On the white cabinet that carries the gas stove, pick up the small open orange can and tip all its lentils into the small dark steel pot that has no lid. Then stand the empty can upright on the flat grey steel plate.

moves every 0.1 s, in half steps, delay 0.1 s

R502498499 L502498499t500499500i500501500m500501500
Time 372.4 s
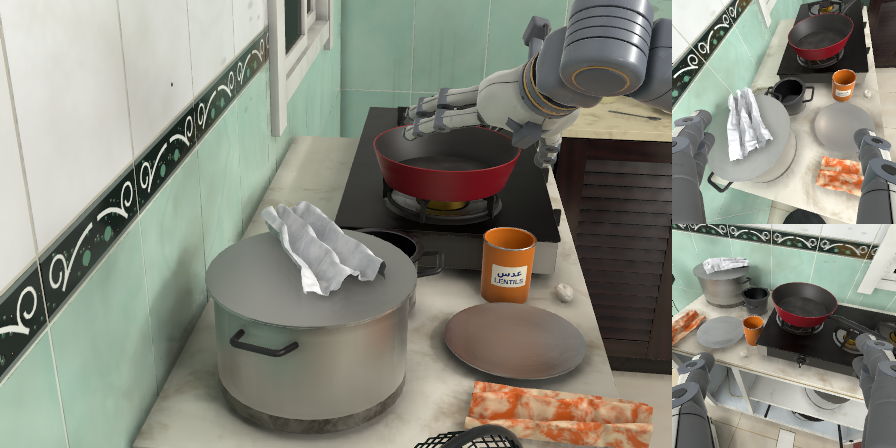C524 R652580576411545494488488599126t500425646i512574647m488574647e711556555 L541572458477560577596529506126t500575645i512426647m488426647e579544412

L505508515497502499500t500491500i500509500m500509500
L511526543494504495500t500494502i500503501m500503501
L519542567491508492500t500488504i500509503m500509503
L523552581488510489500t500498499i500504499m500504499
L526558588486510490500t500500498i500502499m500502499
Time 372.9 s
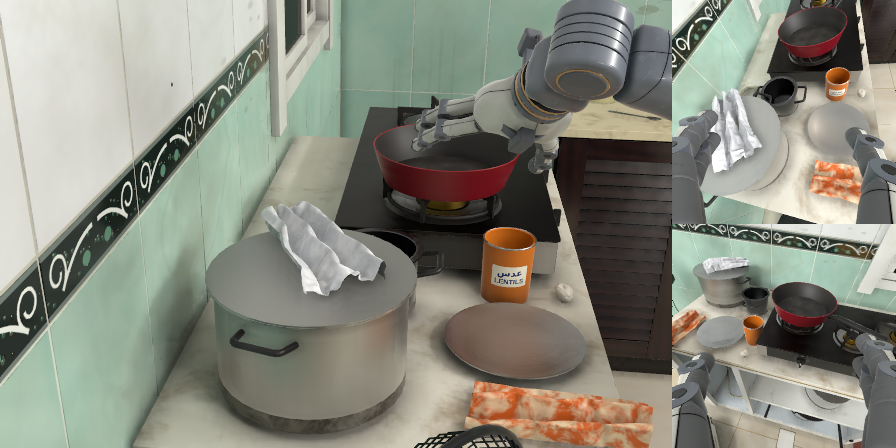C524 R652580576411545494488488599126t500425646i512574647m488574647e711556555 L544580470484565574597524499112t500564648i512435649m488435649e578547423

L530560593486510490500t500502497i500500498m500500498
L533564599486510488500t500499499i500498499m500498499
L533564599486510488500t500491502i500508501m500508501
L535566598484510490500t500499500i500501500m500501500
L535566598485510492500t500492501i500507501m500507501
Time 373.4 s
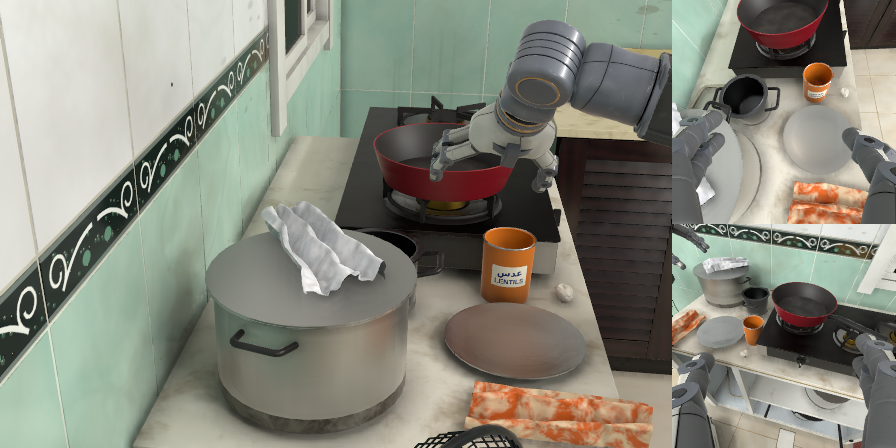C524 R652580576411545494488488599126t500425646i512574647m488574647e711556555 L553598496498575566598513488106t500562647i512439647m488439647e577556447

L537566597487508492500t500503499i500498499m500498499
L538566595487508492500
L537566591487508493500
L537566589487508493500
L535566583488506495500i500499500m500499500
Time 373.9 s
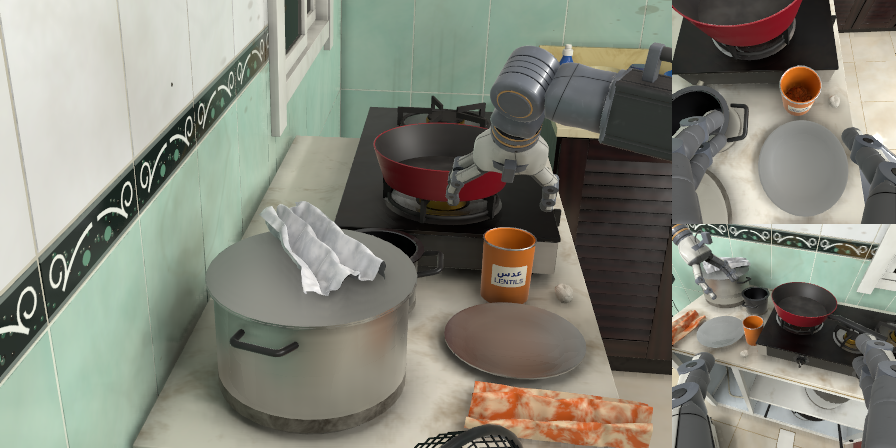C524 R652580576411545494488488599126t500425646i512574647m488574647e711556555 L562616520508583555598504479110t500564646i512437646m488437646e578567472

L532564574490504495500
L528556561492504496500
L521548548495504497500
L513532529
L506512511498500501500
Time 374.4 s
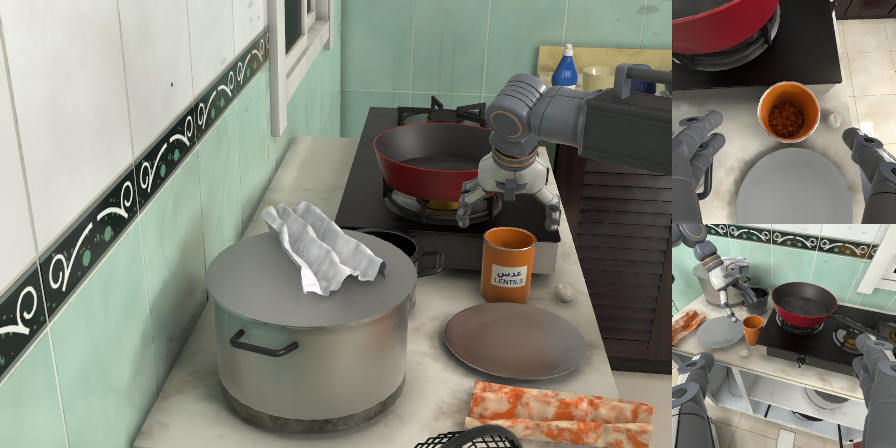C524 R652580576411545494487488599126t500425646i512574647m488574647e711556555 L568630535512586549597500476111t500564646i512436646m488436646e580575487

hold
hold
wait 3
L501496497
L501494497
hold
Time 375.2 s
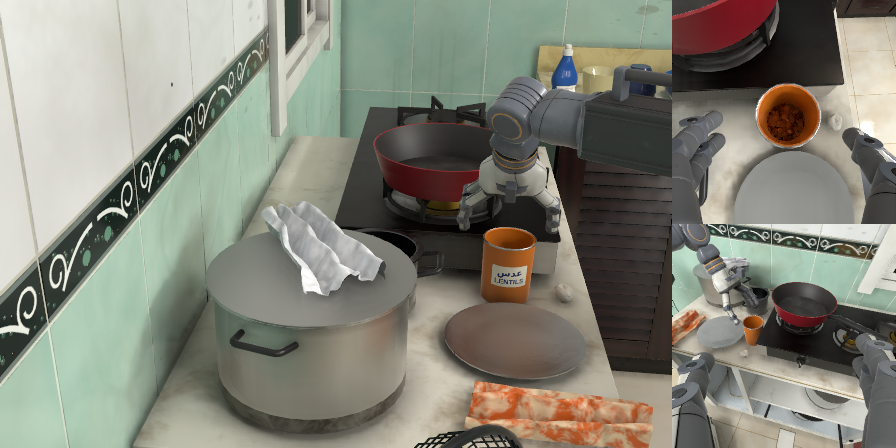C524 R652580576411545494487488599126t500425646i512574647m488574647e711556555 L569631535512586549597500476111t500564646i512436646m488436646e580577489

hold
L501502497t500499500i500501500m500501500
L502520499t500495500i500505500m500505500
L504538501
L506552506i500505500m500505500
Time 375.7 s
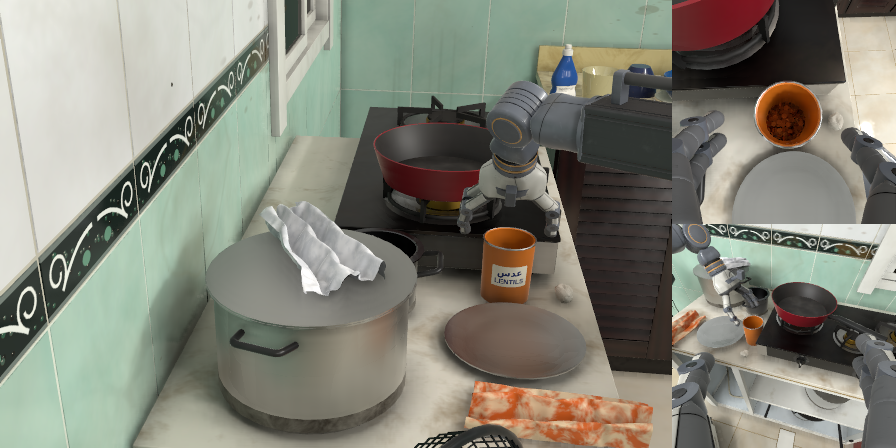C524 R652580576411545494487488599126t500425646i512574647m488574647e711556555 L569635536512586549597500476104t500561646i512440646m488440646e580580489

L507560510t500498500i500506500m500506500
L507558517500502500500i500506500m500506500
L507554521t500498500i500506500m500506500
L507546521t500497499i500506500m500506500
L505536515t500497499i500506500m500506500
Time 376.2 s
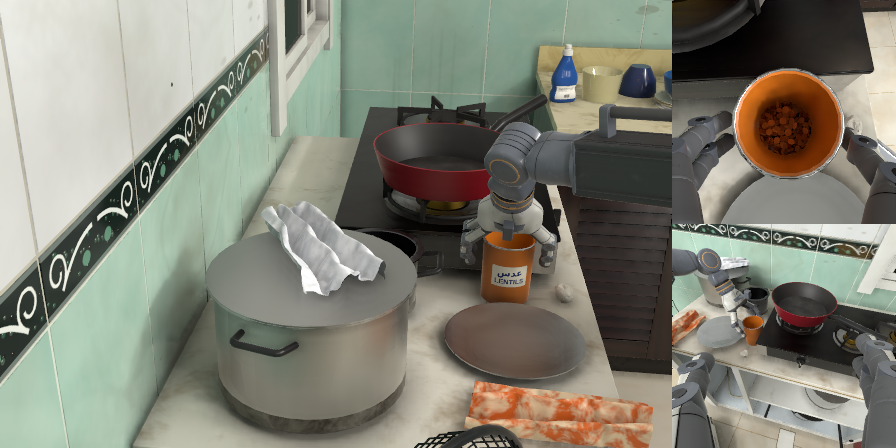C524 R652580576411545494487488599126t500425646i512574647m488574647e711556555 L570649540513586549597500475094t500558646i512447646m488447646e581590492

L502520508t500496500i500506500m500506500
Lt500496500i500506500m500506500
Lt500496500i500506500m500506500
Lt500496500i500506500m500506500
Lt500495500i500505500m500505500
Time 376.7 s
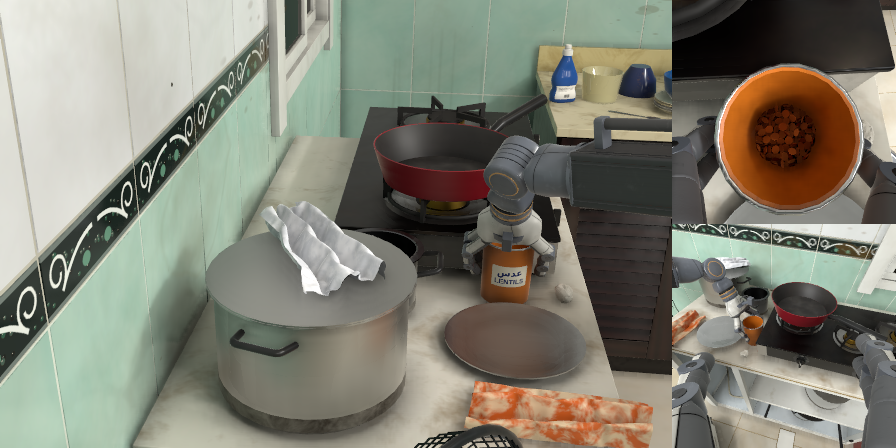C524 R652580576411545494487488599126t500425646i512574647m488574647e711556555 L571653541512586549597500475079t500552645i512456646m488456646e581595494

Lt500495500i500505500m500505500
Lt500495500i500505500m500505500
Lt500495500i500505500m500501500
Lt500499500i500501500m500501500
Lt500490500i500506500m500507500
Lt500481499i500513499m500514499
Lt500475497i500518497m500518497
L499494498500502500500
